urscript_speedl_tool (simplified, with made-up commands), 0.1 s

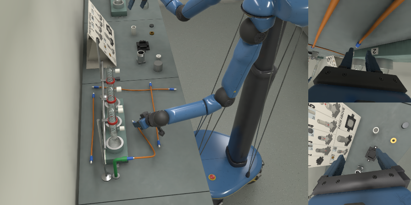R -104 1130 2045, -38 93 6, 73 25 64, 94. L -65 1358 1240, -50 69 52, -72 0 -70, 38. Base. Camera 2213, 1 70 72, 100 -1 0

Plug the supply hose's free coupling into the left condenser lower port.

right: speedl(in_tool([0.000, 0.000, 0.000, 0.00, 0.00, 0.00]), a=5)
right: rq_move(0)
left: speedl(in_tool([0.010, -0.027, 0.148, 0.00, 0.00, 0.00]), a=5)
left: rq_move(151)
set_base([0.000, 0.000, 0.00])
